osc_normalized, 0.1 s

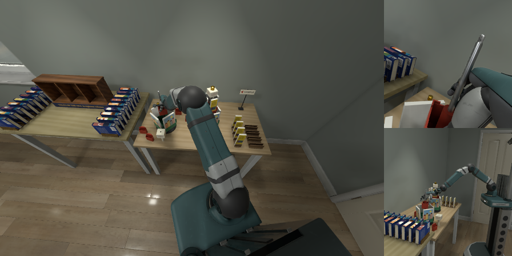R 797 132 238, 37 34 -86, 92 -25 30, 51, tips 16 1 124, 15 92 125, 6 43 73. Base. Head -19 50. Camera 12 149 873, 60 -21 -77, -32 -95 0

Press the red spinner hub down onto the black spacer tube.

[0.005, -0.010, -0.002, 0.007, -0.003, -0.005, -0.04, -0.002, -0.006, 0.003, 0.000, 0.000, 0.000, 0.000, 0.000, 0.000, 0.000, 0.000, 0.000, 0.000, 0.000]
